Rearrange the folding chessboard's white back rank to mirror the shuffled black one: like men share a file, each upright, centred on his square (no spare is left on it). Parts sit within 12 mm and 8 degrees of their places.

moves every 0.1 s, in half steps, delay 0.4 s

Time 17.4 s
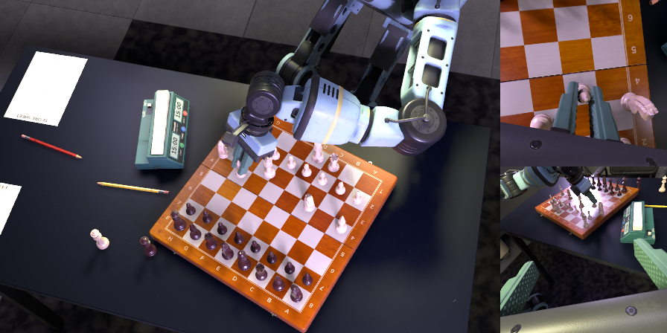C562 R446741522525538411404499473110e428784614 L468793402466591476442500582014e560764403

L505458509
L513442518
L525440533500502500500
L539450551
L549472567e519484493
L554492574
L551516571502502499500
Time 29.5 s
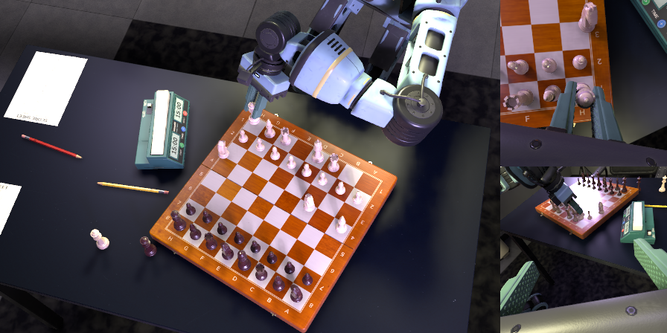C562 R447742522525538411404499473110e428784614 L477785433467591475440500580017e556754403

L500516500
L501528502
L501528502
L500518500500500500510
L500510500500500500509
hold
L500500500
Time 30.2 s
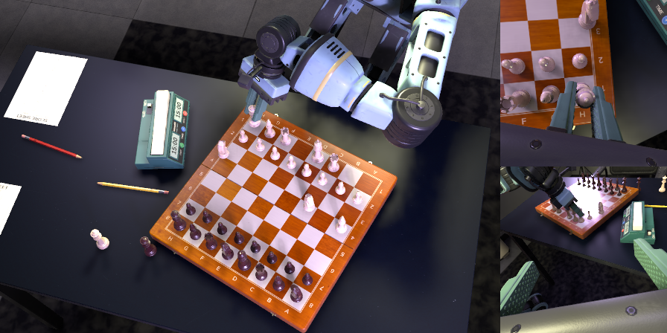C562 R446741522525538411404499473110e428784614 L477789433467591475440500580017e557756403

hold
hold
L500482500
L497462499500498500500
L490442491500492500500
L480436480500486500500
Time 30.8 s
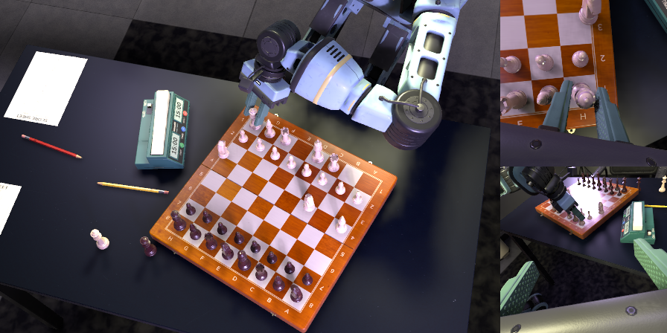C562 R446741522525538411404499473110e428784614 L477791433467591475440500580026e557758403

L456456459500480500500
L437484441498476501500e463482514
L433506436498476501500e460488518
L439514442498480501500
L456520459498486501500
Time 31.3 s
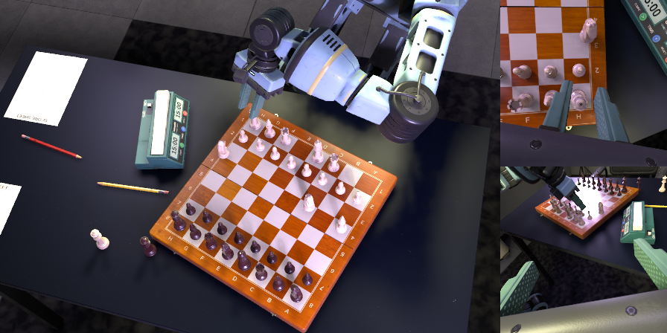C562 R447741522525538411404499473110e428784614 L475780431468591474436500576026e554752404

L474528476500490500500
L488518490
hold
hold
hold
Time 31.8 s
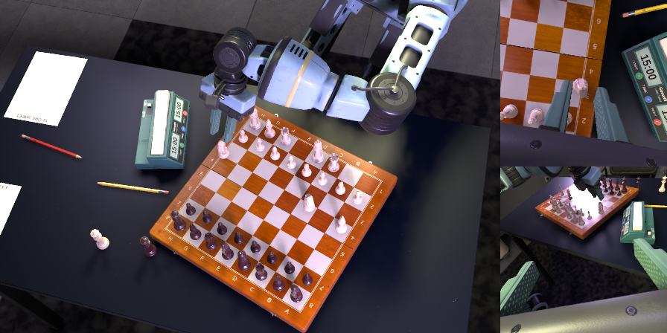C562 R446741522525538411404499473110e427784614 L459782416475591468422500562026e544750409

hold
L502518499
L502532499
L502538499
L500532500
L501524502
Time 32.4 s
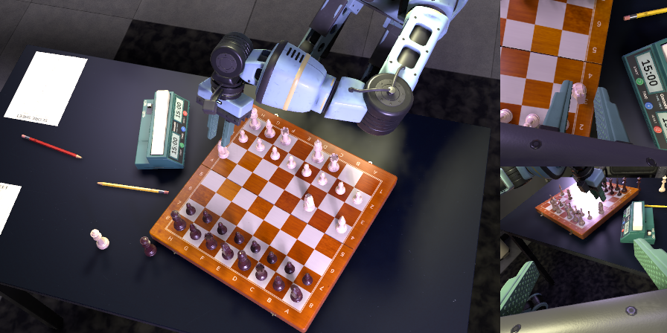C562 R446741522525538411404499473110e427784614 L458783415475591468421500561026e543751409

L500512500
L500506500
hold
hold
L500500500500500500474
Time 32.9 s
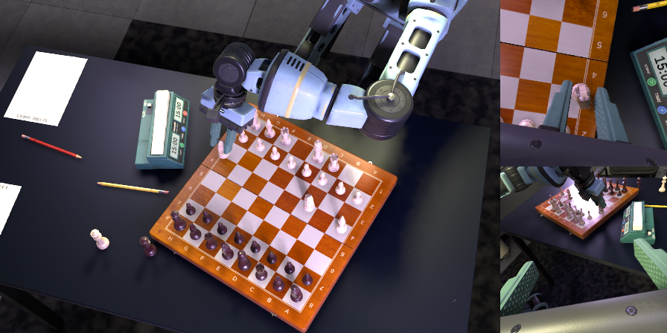C562 R446741522525538411404499473110e427784614 L458791415475591468421500561026e544755409

hold
hold
hold
L500496500
L502480499
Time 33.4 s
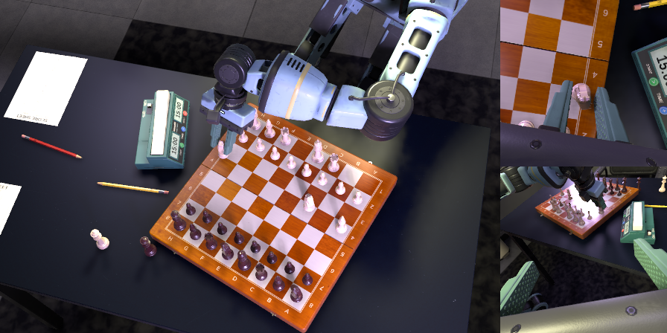C562 R446741522525538411404499473110e427784614 L458792415475591467421500561020e544756409

L504460500
L519440499500502500500
L536428499500504500500
L563436497500506500500
L587452497500506500500
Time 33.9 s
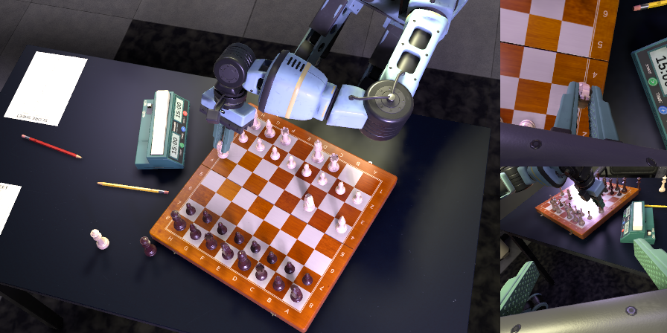C562 R446741522525538411404499473110e427784614 L458791415475591468421500561012e544755409

L600474498500508500500
L606492498501508497500
L606504498501508497500
L602510497502506499500
L585534498502506499500e589518492
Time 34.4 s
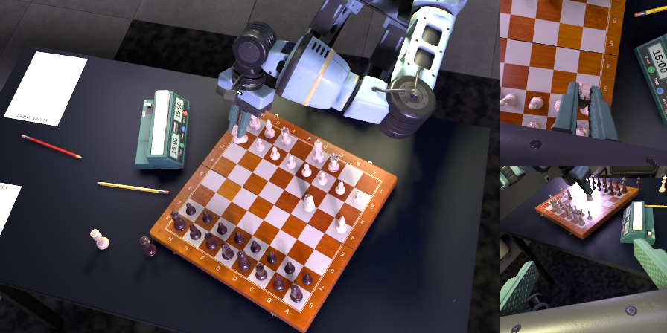C562 R446741522525538411404499473110e427784614 L471775415473591468424500564012e554748404

L562558500501506497500e578522496
L534562500501506497500e549524500
L513546501e526522501
L504528500e511514500
Le502506499
